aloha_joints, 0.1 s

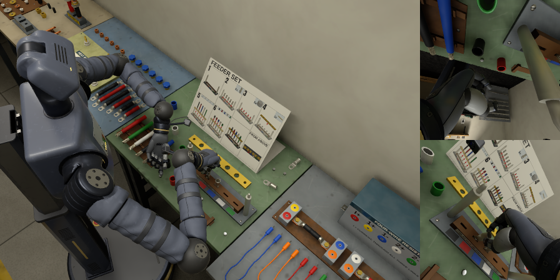R joints 50 41 -78 125 22 -74 45, 454 -77 889, 15 -13 -98, 82 57 5, 5, tips 15 32 124, 16 60 126, 6 44 67, -10 42 60, -22 40 54. L joints 45 44 -78 119 96 -56 147, 290 -26 908, -23 -97 -8, 35 -16 92, 19, tips 15 -23 124, 16 -71 125, 6 -43 74, -10 -40 66, -21 -39 60. Torso joints 728. Base. Camera 204 -744 2027, 21 56 -80, 93 -36 0
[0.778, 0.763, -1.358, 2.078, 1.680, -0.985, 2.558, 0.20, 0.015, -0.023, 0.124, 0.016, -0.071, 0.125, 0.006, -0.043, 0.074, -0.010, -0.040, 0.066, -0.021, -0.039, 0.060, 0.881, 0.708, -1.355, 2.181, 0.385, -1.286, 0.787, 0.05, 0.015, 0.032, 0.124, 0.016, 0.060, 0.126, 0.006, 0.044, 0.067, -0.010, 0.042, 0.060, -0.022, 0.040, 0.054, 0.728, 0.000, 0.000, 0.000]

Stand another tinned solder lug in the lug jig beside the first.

[0.777, 0.763, -1.358, 2.078, 1.680, -0.985, 2.558, 0.20, 0.015, -0.023, 0.124, 0.016, -0.071, 0.125, 0.006, -0.044, 0.074, -0.010, -0.040, 0.066, -0.021, -0.040, 0.060, 0.864, 0.705, -1.363, 2.167, 0.365, -1.270, 0.788, 0.00, 0.014, 0.036, 0.123, 0.017, 0.055, 0.124, 0.006, 0.043, 0.067, -0.010, 0.042, 0.060, -0.022, 0.040, 0.054, 0.728, 0.000, 0.000, 0.000]
